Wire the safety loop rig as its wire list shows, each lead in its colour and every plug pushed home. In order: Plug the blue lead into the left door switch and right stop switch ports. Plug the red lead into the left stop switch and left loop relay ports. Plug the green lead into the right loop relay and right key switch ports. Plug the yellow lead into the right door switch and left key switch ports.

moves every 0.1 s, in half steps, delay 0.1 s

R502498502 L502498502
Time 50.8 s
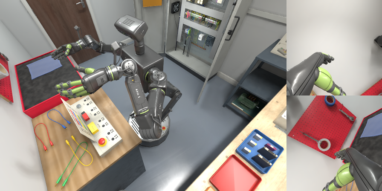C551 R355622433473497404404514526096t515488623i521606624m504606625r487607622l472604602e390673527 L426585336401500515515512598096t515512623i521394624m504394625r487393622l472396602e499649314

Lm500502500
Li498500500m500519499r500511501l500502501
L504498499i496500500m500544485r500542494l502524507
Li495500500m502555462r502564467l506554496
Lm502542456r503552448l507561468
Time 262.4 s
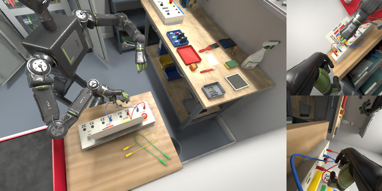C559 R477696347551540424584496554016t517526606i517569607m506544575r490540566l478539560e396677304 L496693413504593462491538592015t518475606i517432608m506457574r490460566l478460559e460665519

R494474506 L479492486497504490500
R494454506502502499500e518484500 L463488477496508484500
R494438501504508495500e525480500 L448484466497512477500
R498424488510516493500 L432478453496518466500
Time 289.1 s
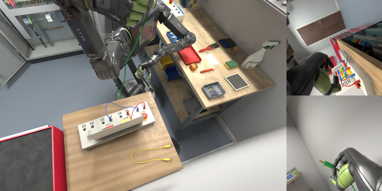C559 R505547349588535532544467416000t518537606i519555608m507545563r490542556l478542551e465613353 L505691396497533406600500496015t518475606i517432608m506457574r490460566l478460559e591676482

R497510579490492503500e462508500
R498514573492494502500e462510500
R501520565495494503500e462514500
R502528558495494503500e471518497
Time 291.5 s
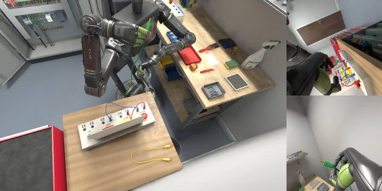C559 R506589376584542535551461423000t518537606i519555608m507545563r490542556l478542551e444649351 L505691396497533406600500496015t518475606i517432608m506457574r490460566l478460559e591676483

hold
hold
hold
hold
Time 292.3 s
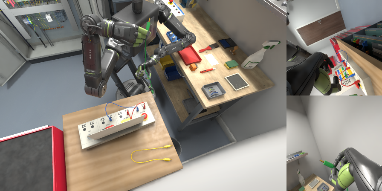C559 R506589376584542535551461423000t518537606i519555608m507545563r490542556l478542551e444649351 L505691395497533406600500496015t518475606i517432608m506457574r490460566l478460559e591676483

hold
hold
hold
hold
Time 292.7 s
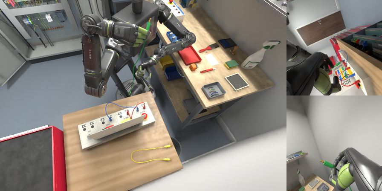C559 R506589376584542535551461423000t518537606i519555608m507545563r490542556l478542551e444649351 L505691395497533406600500496015t518475606i517432608m506457574r490460566l478460559e592676483

hold
hold
hold
hold
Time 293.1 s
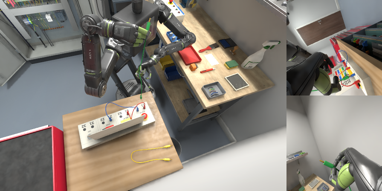C559 R507589376584542535551461423000t518537606i519555608m507545563r490542556l478542551e444649351 L505691395497533406600500496015t518475606i517432608m506457574r490460566l478460559e592676483

hold
hold
R499506503
R497516504
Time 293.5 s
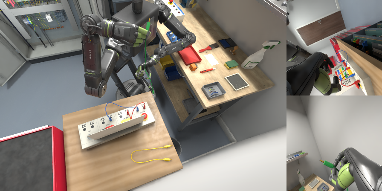C559 R506589376584542535551461423000t518537606i519555608m507545563r490542556l478542551e444649351 L505691396497533406600500496015t518475606i517432608m506457574r490460566l478460559e591676483

R496528502
R497536499
R499534494
R502524490
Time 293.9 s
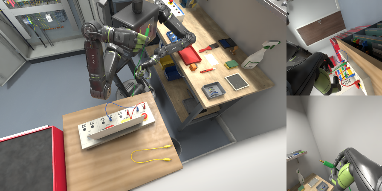C559 R506596376584542535551461423000t518537606i519555608m507545563r490542556l478542551e449656351 L505691395497533406600500496015t518475606i517432608m506457574r490460566l478460559e592676483

R506510486
R508500482
R509496479
R509496479
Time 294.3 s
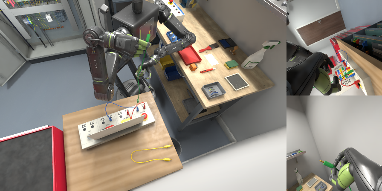C559 R507598371584542535552461423000t518537606i519555608m507545563r490542556l478542551e452661352 L505691395497533406600500496015t518475606i517432608m506457574r490460566l478460559e592676483

R510498481
R510498481
R510496481
R509496479
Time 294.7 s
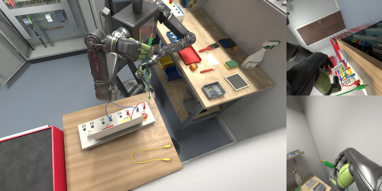C559 R510598366584542535552462424000t518537606i519555608m507545563r490542556l478542551e453662352 L505691395497533406600500496015t518475606i517432608m506457574r490460566l478460559e591676482

R509498479
R508498482
R507496487
R503496494
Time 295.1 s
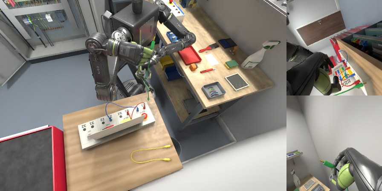C559 R512598361583542535552462424000t518537606i519555608m507545563r490542556l478542551e454663352 L505691395497533406600500496015t518475606i517432608m506457574r490460566l478460559e591676482

hold
hold
hold
hold
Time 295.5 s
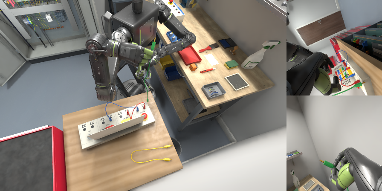C559 R512598360584542535552462423000t518537606i519555608m507545563r490542556l478542551e454663352 L505691396497533406600500496015t518475606i517432608m506457574r490460566l478460559e591676483

hold
hold
hold
hold
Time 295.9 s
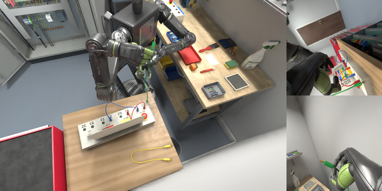C559 R512598360584542535552462423000t518537606i519555608m507545563r490542556l478542551e454663352 L505691395497533406600500496015t518475606i517432608m506457574r490460566l478460559e591676483

hold
hold
L501500497t499503500i499497500
L503500489
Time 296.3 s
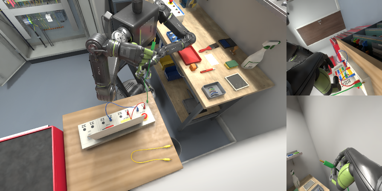C559 R512598360584542535552462423000t518537606i519555608m507545563r490542556l478542551e454663352 L506691395497533406600500496015t518475606i517432608m506457574r490460566l478460559e591676483

L506502477501502497500i500497500
L510506463503502496500
L513510448504500495500
L514512438506500494500
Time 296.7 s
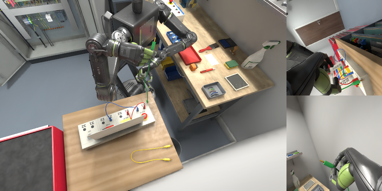C559 R512598360584542535552462423000t518537606i519555608m507545563r490542556l478542551e454663352 L507692388497534406600498496020t517477606i517429608m506457574r490460566l478460559e592672479

L514510433506502494500
L515510435506502494500
R500496504 L515510447504500495500
L510506459503500496500e482460466
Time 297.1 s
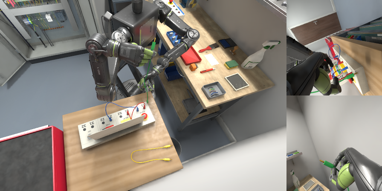C559 R512598360584542535552462423000t518537606i519555608m507545563r490542556l478542551e454663352 L511696374497539408600494495020t517477606i517429608m506457574r490460566l478460559e589659467

L506504474e485474476
L505500484502500499500e490484485
hold
hold
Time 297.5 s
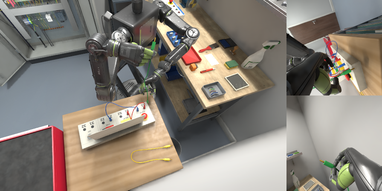C559 R512598360584542535552462423000t518537606i519555608m507545563r490542556l478542551e454663352 L513697368498540409600493495020t517477606i517429608m506457574r490460566l478460559e586653462

hold
hold
hold
L497500504
hold
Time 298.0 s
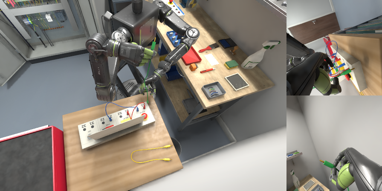C559 R512598360584542535552462423000t518537606i519555608m507545563r490542556l478542551e454663352 L513697368498540408600493495020t517477606i517429608m506457574r490460566l478460559e586653462

hold
L500496504
hold
L499498503t501495500i501505500
L501504493499500498500
L502510483501500497500i500505500
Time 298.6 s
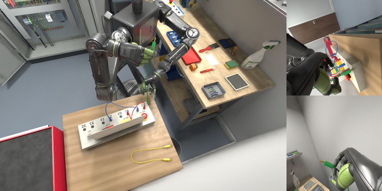C559 R512598360584542535552462423000t518537606i519555608m507545563r490542556l478542551e454663352 L513697368498540408600493495019t517477606i517430608m506457574r490460566l478460559e586653462

L505512475501500497500
L501514472t500499500
L500512475t500499500i500501500
L499506480t499502500i500502499
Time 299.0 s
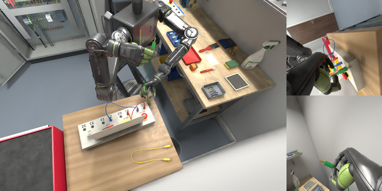C559 R512598360584542535552462423000t518537606i519555608m507545563r490542556l478542551e454663352 L513700362499541409599492495012t518472606i517434608m506457574r490460566l478460559e582649458

Lt500499499i501505498m500500498r500500498l501500498
L500498500t500499500i500500499m499500500r501500500l501501500
Li500499500
Lm500500501r500500501
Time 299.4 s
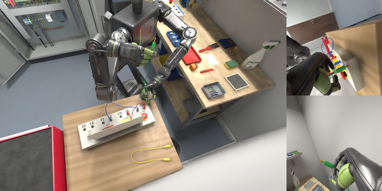C559 R512598360584542535552462423000t518537606i519555608m507545563r490542556l478542551e454663352 L513701359499541409600492495010t517472606i518437607m506457573r490460565l479461558e580648455

Lt500495500i500504501l500500501
Li500504501
Li500504500
Lt500498500i501505500
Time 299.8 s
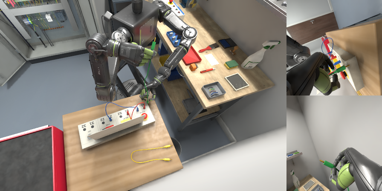C559 R512598360584542535552462423000t518537606i519555608m507545563r490542556l478542551e454663352 L514701359499541409600492495006t517468606i518438608m506457574r490460566l479461560e580647455

Li501505500
Lt500498500i500505500
Lt500497500i500505500
Lt500497500i500505500
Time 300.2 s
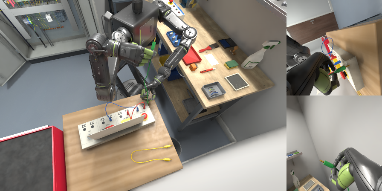C559 R512598360584542535552462423000t518537606i519555608m507545563r490542556l478542551e454663352 L513701359499541409600492495000t517466606i519444608m506457574r490460566l479461560e580647455

Lt500497500
Lt500500499i500502499
Lt501497497i501504496m500500498r500500498l500499498
Lt501495496i501505495m500500497r500500497l501500497
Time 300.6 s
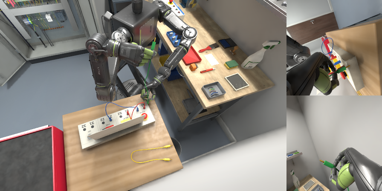C559 R512598360584542535552462423000t518537606i519555608m507545563r490542556l478542551e454663352 L513701359499541409600492495000t517464607i519446609m506457574r490460566l479461560e580647455

Lt501495497i501505497m500500497l501500497
Lt500493497m500500497r500500497l501500497
Lm500500497r500500497
Li501506497m500500497l500500498
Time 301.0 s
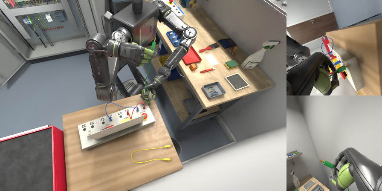C559 R512598360584542535552462423000t518537606i519555608m507545563r490542556l478542551e454663352 L514701359499541409600492495000t518465606i519446608m506457571r490460563l479461556e580647455

Lt501494497m500500497r500500497l500500498
R499498503
R497504504496498500500 L499490507m500500497r500499497l500499498
R496512505488494499500 L498482510
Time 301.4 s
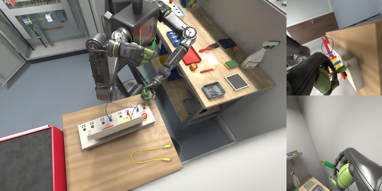C559 R512598360584542535552461423000t518537606i519555608m507545563r490542556l478542551e454663352 L514701359499541409600492495000t517465607i519446608m507457567r490460560l479461554e580647455

R492526506479488500500 L500466513500498500500m500500497r500499498l500499498
R489538506471484502500 L502454517500494500500
R485550506462478502500 L507444521499486503500e528552535
R483562507454474502500e510558527 L516438526498476505500m500499499r499499499l500499499e523596542
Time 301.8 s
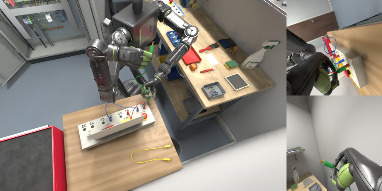C559 R511604360581547535557452434000t518537606i519555608m507545563r490542556l478542551e458669354 L514695361500541409600492497000t518465607i519446608m507457564r490459557l478459552e583647458

R481568508449470502500e487558532 L531438524497464506500e507606539
R480568509446470501500e478552530 L539440522498452508500e493576524
R477570508446470501500e473546530 L543444520497444511500m500499500r500498499e490536507
R479572507447470503500e467540531 L543448518496442509500e493500490
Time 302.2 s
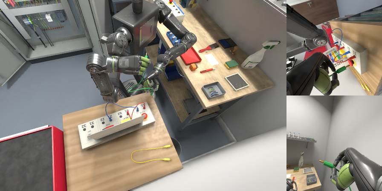C559 R506620361573561532569434469000t518537606i519555608m507545563r490542556l478542551e457681360 L520682366521540411598496522000t518465607i519446608m507456563r490458556l478458551e585666466

R479572507449468502500e456532532 L537454514496448509500e495476482
R480572509447468503500e445526534 L529462512495458507500e495462478
R481570510446470501500e439520535 L519474510497470504500e497466481
R481570510446470501500e439514535 L509484509499482503500e495476487
